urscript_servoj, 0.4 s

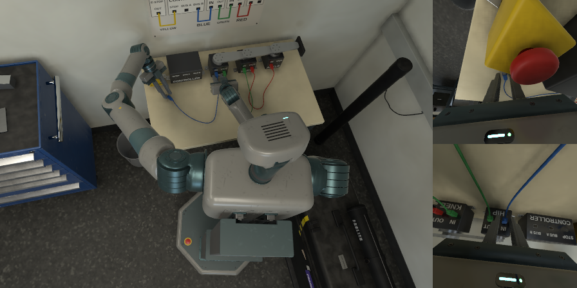R joints 22 -7 -37 87 -14 -60 28, 717 88 53, 77 20 -60, -25 97 0, 28. L joints 56 39 -64 54 96 -93 -119, 614 346 26, -33 -44 -84, 80 -61 0, 24. Torso joints 853. Base. Camera -160 185 1395, 35 -7 -93, 2 -100 8
servoj([0.3922, -0.1151, -0.6459, 1.5114, -0.2470, -1.0482, 0.4819]) # right
rq_move(199) # right
servoj([0.9753, 0.6851, -1.1124, 0.9351, 1.6829, -1.6192, -2.0796]) # left
rq_move(207) # left
set_torso([0.853])
set_base([0.000, 0.000, 0.0000])

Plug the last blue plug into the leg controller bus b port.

servoj([0.3277, -0.0076, -0.6471, 1.8645, 0.0005, -1.2229, 0.3486]) # right
servoj([0.9713, 0.6713, -1.1141, 0.9063, 1.6753, -1.6141, -2.0960]) # left
rq_move(255) # left
